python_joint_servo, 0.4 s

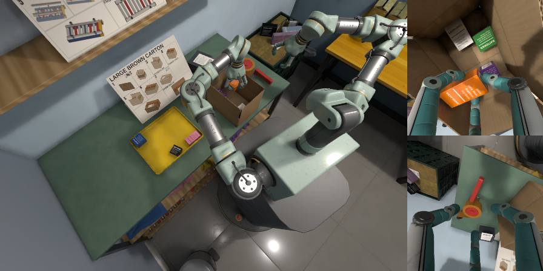R joints 141 66 -124 123 -112 95 114, 441 -343 1050, 35 0 -94, 0 100 0, 65, tips 0 -40 147, 35 20 147, -35 20 146. L joints 100 0 -89 80 -118 114 142, 481 -82 977, 0 0 -100, -17 99 0, 39, tips 0 23 145, 26 -15 146, -26 -15 146. Torso joints 307. Base. Camera 9 359 1782, 36 -18 -91, -54 -84 -5
right.servo_j([2.460, 1.160, -2.157, 2.154, -1.948, 1.651, 1.996])
right.gripper.move(0.065)
right.move_thumb(0.000, -0.040, 0.147)
right.move_index(0.035, 0.020, 0.147)
right.move_middle(-0.035, 0.020, 0.146)
left.servo_j([1.744, 0.003, -1.546, 1.394, -2.061, 1.991, 2.483])
left.gripper.move(0.039)
left.move_thumb(0.000, 0.023, 0.145)
left.move_index(0.026, -0.015, 0.146)
left.move_middle(-0.026, -0.015, 0.146)
torso.move(0.307)
base.move(0.000, 0.000, 0.000)

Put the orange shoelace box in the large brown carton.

right.servo_j([2.460, 1.162, -2.157, 2.155, -1.949, 1.651, 1.995])
right.move_thumb(0.000, -0.041, 0.147)
right.move_index(0.035, 0.021, 0.147)
left.servo_j([1.551, -0.009, -1.615, 1.400, -2.167, 1.841, 2.569])
left.gripper.move(0.024)
left.move_thumb(0.000, 0.022, 0.144)
left.move_index(0.007, -0.011, 0.139)
left.move_middle(-0.006, -0.011, 0.139)
base.move(0.000, 0.000, -0.001)
